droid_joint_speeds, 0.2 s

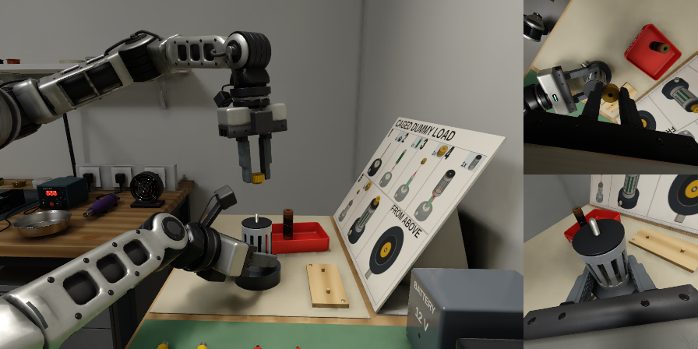R joints 56 36 -77 105 -159 33 47, 536 -2 45, 67 61 -42, 67 -74 0, 51. L joints 114 8 -112 62 -64 85 160, 542 46 180, 6 2 -100, 93 37 6, 26. Torso joints 380. Camera 484 -568 319, 11 97 -22, 99 -11 -1

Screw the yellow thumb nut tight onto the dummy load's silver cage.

[0.00, 0.00, 0.00, 0.00, 0.00, 0.00, 0.00, 0.63, -0.24, -0.42, 0.06, -0.50, 0.17, 0.10, 0.11, 1.00, 0.000]
